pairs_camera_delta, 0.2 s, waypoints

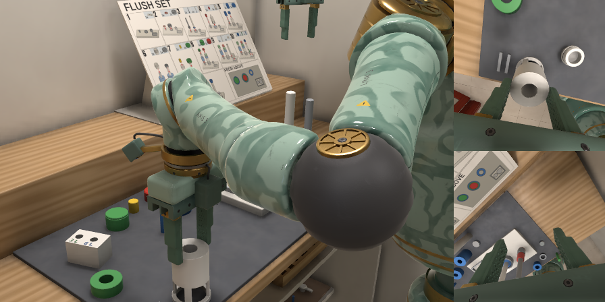R 181 -299 1228, -1 93 38, 91 -15 39, 68. L -52 134 686, -1 93 37, 60 -29 74, 51. Base. Camera 483, 1 -93 -38

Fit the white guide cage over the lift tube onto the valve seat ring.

R: position x=+0 y=+0 z=+0 | L: position x=+0 y=-2 z=-1 grip=-10 | base forward=+0 left=+0 turn_left=+0.0
